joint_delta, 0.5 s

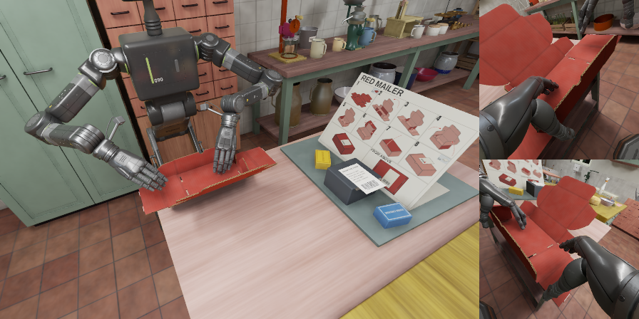R joints 43 55 -40 104 82 -54 8, 491 -191 883, -7 39 -92, 87 48 14, 96, tips 15 -12 123, 21 105 125, 4 107 125, -12 107 122, -28 103 103. L joints 61 40 -69 109 53 -58 42, 468 54 839, -10 -22 -97, -88 48 -1, 96, tips 15 8 123, 21 -106 124, 4 -108 125, -12 -105 122, -28 -105 102. Torso joints 260. Base. Camera 1175 -182 1430, -71 33 -62, 45 89 -4

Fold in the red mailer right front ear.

R503494498491501498494500t500500500i500502500m500500500r500500500l499501500 L502485485467541479482489t500500500i500499500m499518503r499498500l500500500 T499 B500500500
